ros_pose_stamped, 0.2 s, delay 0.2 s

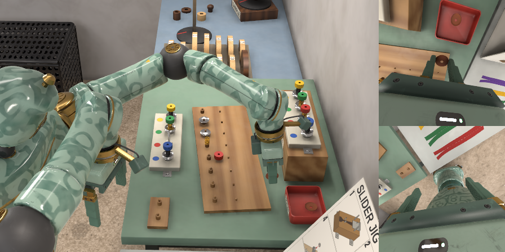R 348 32 231, 0 0 -100, 0 -100 0, 110. L 623 361 99, 13 3 -99, 30 -95 1, 30. Base. Camera 746 -656 1014, -25 75 -61, 95 32 1
right_pose: {position: {x: 0.3481, y: 0.0319, z: 0.2310}, orientation: {x: 1.000, y: 0.000, z: 0.000, w: 0.000}}
right_gripper: {position: 0.1100}
left_pose: {position: {x: 0.6231, y: 0.3608, z: 0.0988}, orientation: {x: -0.986, y: -0.154, z: -0.065, w: 0.007}}
left_gripper: {position: 0.0305}
base: {forward: 0.0000, left: 0.0000, turn_left: 0.000}

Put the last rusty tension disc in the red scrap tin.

right_pose: {position: {x: 0.3480, y: 0.0320, z: 0.2311}, orientation: {x: 1.000, y: 0.000, z: 0.000, w: 0.000}}
left_pose: {position: {x: 0.6989, y: 0.3620, z: 0.0648}, orientation: {x: -0.984, y: -0.153, z: -0.095, w: 0.014}}
left_gripper: {position: 0.0145}
base: {forward: 0.0002, left: 0.0000, turn_left: 0.000}
